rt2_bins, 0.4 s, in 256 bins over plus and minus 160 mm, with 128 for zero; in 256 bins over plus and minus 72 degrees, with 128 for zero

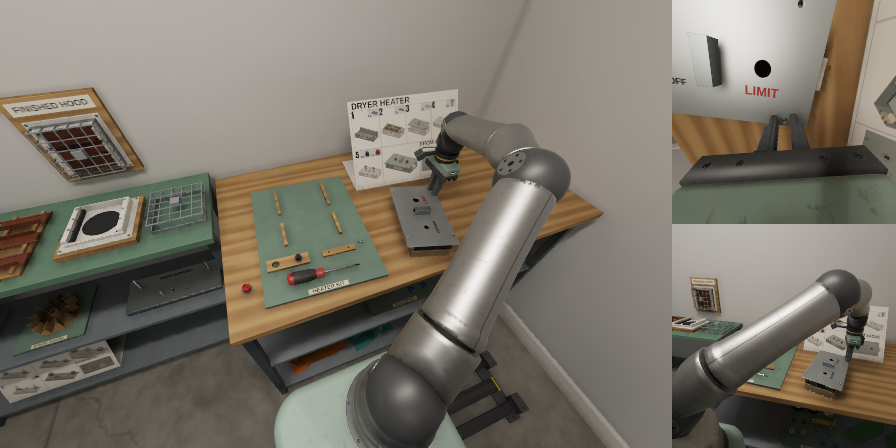R 525 -425 65, 0 1 -100, 100 -8 -1, 16. Camera 7 122 641, 63 -24 -74, -35 -94 0

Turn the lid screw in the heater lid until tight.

0 128 128 128 128 128 150 252
